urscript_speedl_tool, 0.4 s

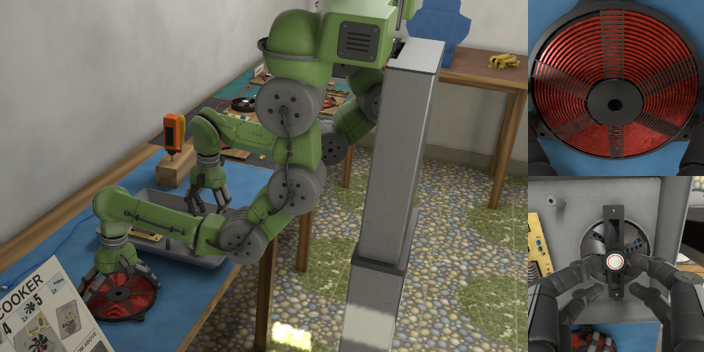R -105 829 1371, 1 100 -1, 94 -1 -34, 30, tips 18 -23 146, 18 23 146, -18 23 146, -18 -23 146. L -295 920 1124, 0 100 0, -84 0 -55, 126, tips 18 90 136, 18 -93 135, -18 -92 135, -18 90 136. Base. Camera 925, 3 46 89, 100 -6 0

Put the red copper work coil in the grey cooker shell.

speedl(in_tool([0.000, -0.001, 0.000, 0.00, 0.00, 0.00]), a=5) # right
rq_move(195) # right
set_thumb([0.000, 0.000, 0.000]) # right
set_index([0.000, 0.000, 0.000]) # right
set_middle([0.000, 0.000, 0.000]) # right
set_ring([0.000, 0.000, 0.000]) # right
speedl(in_tool([-0.010, 0.021, 0.000, 0.00, 0.00, 0.02]), a=5) # left
rq_move(0) # left
set_thumb([0.000, 0.015, -0.005]) # left
set_index([0.000, -0.006, -0.002]) # left
set_middle([0.000, -0.004, -0.002]) # left
set_ring([0.000, 0.010, -0.003]) # left
set_base([0.000, 0.000, 0.000])
